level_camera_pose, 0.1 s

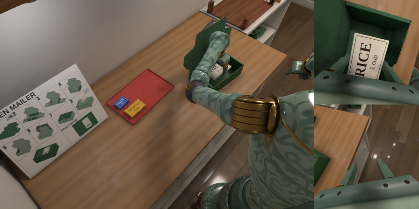R 660 847 795, 9 86 51, 98 1 -19, 60. L 313 916 902, 15 98 14, 66 0 -75, 90. Base. Camera 989, 0 81 59, 100 0 0
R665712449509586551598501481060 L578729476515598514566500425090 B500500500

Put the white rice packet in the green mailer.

L578738475515598514566501425079
